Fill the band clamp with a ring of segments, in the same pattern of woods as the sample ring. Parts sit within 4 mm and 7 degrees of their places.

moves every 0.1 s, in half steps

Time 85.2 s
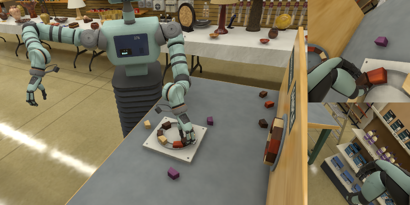C535 R357628452500600500464500407041t512512604i517566605m504567605e330568538 L521660407499600500448500585020t513476604i517444605m503444605e528640496

L503512501
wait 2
L503498501t501481493
hold
Lt501486496i500510497m500505498
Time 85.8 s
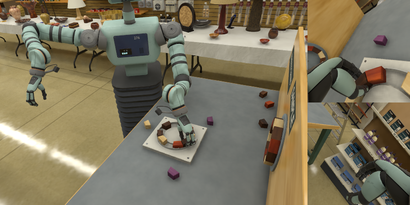C535 R357628452500600500464500407041t512512604i517566605m504567605e330568538 L521661407499600500448500585020t513476604i517444605m503444605e528641496

Lt500495499i500504499m500502499
Lt500501500i500499500m500499500
Lt500501500i500498500m500498500
Lt500501500i500498500m500498500
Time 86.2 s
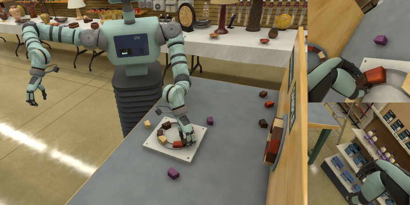C535 R357628452500600500464500407041t512512604i517566605m504567605e330568538 L521661407499600500448500585024t512479604i517443605m503442605e528641496

Lt500502500i500498500m500497500
Lt500506500i500495500m500494500
Lt500509500i500492500m500492500
Li500493500
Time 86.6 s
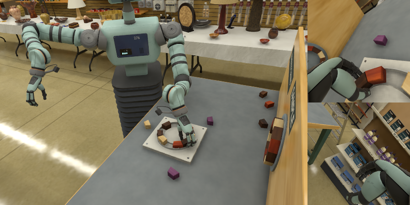C535 R357628452500600500464500407041t512512604i517566605m504567605e330568538 L521661407499600500448500585036t512485604i517437605m503436605e528641496

hold
hold
hold
L502492504
L502476504
